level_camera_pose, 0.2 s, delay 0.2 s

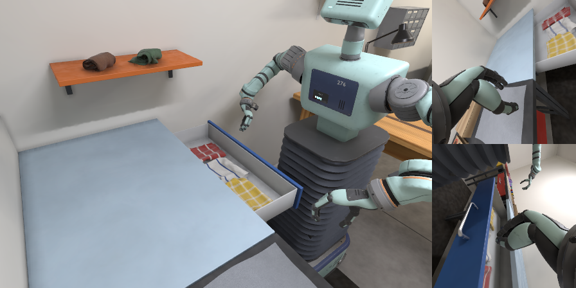R 145 595 1083, -39 84 -37, 24 -29 -93, 0, tips 13 35 103, 17 45 104, 3 47 104. L 283 461 415, -13 99 4, 94 14 -30, 43, tips 13 -11 104, 18 -68 105, 3 -67 105. Base. Camera 1414, 2 53 85, 100 -3 0
R536649521461584463524471407000t500500500i500500500m500500500 L571615354487599504594514470043t500500500i500500500m500500500 B500500500

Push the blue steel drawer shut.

R537657529446576464519470407000t500503500i500497501m500495501 Lt500499500m500501500
